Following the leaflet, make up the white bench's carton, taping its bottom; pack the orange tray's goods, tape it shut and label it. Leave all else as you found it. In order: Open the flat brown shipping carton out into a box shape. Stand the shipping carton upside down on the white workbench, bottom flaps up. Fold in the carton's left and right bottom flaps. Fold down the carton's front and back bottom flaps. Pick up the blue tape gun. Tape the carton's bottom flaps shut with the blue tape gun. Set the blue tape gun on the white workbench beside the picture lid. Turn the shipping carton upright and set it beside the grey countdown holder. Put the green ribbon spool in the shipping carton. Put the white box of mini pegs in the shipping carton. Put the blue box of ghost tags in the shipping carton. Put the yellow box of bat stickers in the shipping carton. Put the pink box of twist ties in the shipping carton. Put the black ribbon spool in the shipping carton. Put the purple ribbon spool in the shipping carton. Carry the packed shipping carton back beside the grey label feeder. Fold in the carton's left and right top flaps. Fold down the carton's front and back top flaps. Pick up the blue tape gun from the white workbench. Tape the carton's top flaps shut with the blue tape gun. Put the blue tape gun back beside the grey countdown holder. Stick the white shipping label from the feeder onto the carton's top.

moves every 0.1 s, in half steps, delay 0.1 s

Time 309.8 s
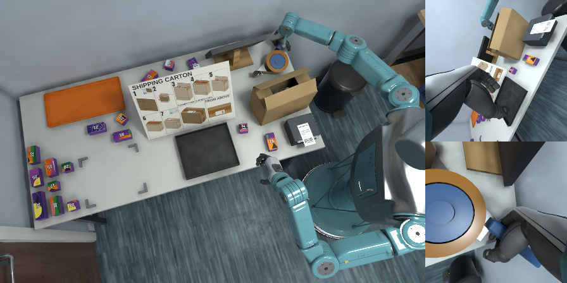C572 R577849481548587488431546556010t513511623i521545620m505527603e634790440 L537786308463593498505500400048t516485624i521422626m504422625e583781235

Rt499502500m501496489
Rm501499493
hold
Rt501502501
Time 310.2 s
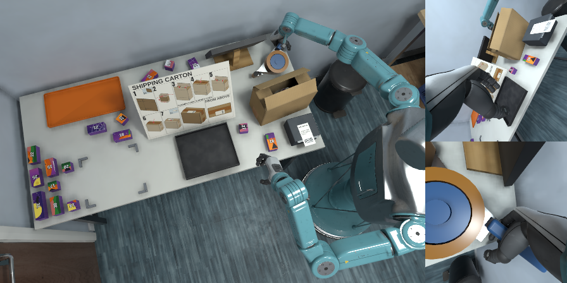C572 R577849481548587488431546556006t511512623i521544620m506523590e634790440 L537786308463593498505500400048t516485624i521422626m504422625e583781235

Rt502502501m500499498
Ri500496496m499503496
Rt502501500i499494495
Ri499494494
Rt500499499i499494494m500500498
Rt499499499i500495494m500500498
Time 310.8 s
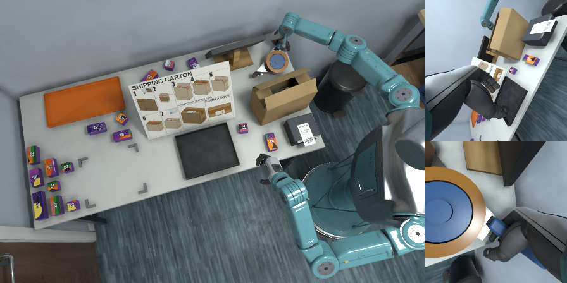C572 R577849481548587488431546556003t514514624i520539615m505526587e634790440 L537786308463593498505500400048t516485624i521422626m504422625e583781235

Rt498499499i499496494m500501497
Rt498499500i500497494
Ri500497494m500502497
Ri500498494
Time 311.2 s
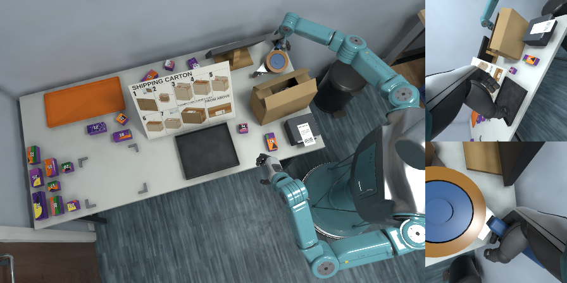C572 R577849481548587488431546556002t512513623i519533608m505527585e634790440 L537786308463593498505500400048t516485624i521422626m504422625e583781235

Ri500498494m500502498
Ri499498494m500501498
Ri500499494m500502498
Ri500499494m500501497
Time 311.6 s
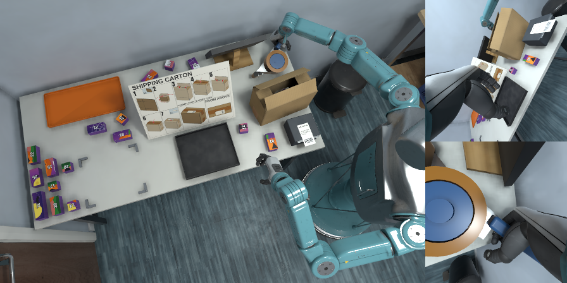C572 R577849481548587488431546556003t511513623i519530600m505530584e634790440 L537786308463593498505500400048t516485624i521422626m504422625e583781235

R499500502504500505500i500499494m500502497
R499500502511498515500i500500494
R500500503517494524500i500500494m500502498
R499500502518494527500i500500494m500502498
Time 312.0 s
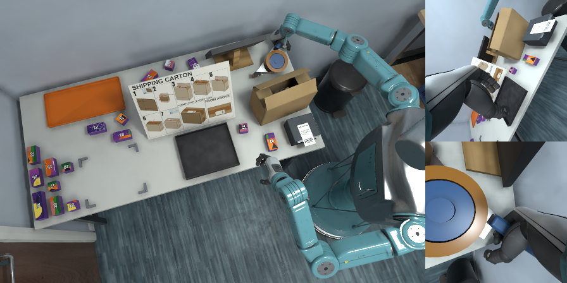C572 R577849481544589492428541557003t511513623i519529592m505532581e639791442 L537786308463593498505500400048t516485624i521422626m504422625e583781235

R497500500518494527500i500500494
R497500500516494526500i499500493m500502498
R498498499512494518500i499500493m500502498
R500498500506498509500i499501493m500503498
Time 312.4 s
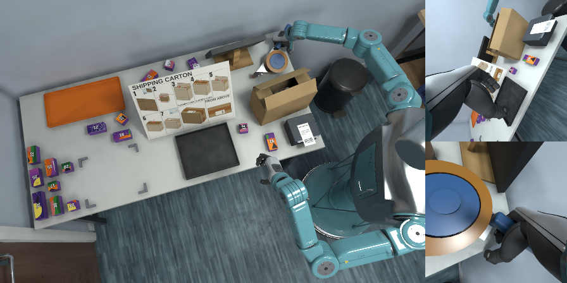C572 R576849482526596506420518557004t512513623i519530585m505534579e652789447 L537786308463593498505500400048t516485624i521422626m504422625e583781235

Ri500501493
Ri501501493
Ri502501493
Rt501509501i501500501m500499500
